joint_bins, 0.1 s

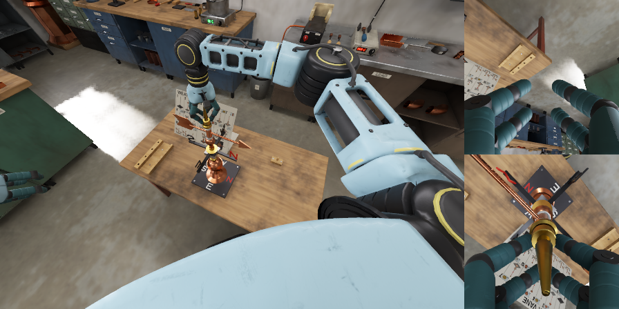R joints 94 19 -93 71 94 -89 -39, 548 -74 455, 0 0 -100, -1 100 0, 17, tips 19 -15 130, 19 19 131, -19 6 127, -19 -4 127. L joints 103 105 -100 126 77 -66 -66, 433 422 469, 50 0 -87, -1 100 0, 21, tips 19 19 131, 19 -19 131, -19 -19 131, -19 19 131. Torso joints 867. Base. Camera 117 -22 854, 51 -18 -84, -34 -94 0

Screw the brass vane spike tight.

128 131 128 132 128 129 166 6 128 128 128 128 128 128 128 128 128 128 128 128 128 128 128 128 128 128 128 49 128 128 128 128 128 128 128 128 128 128 128 128 129 128 128 128
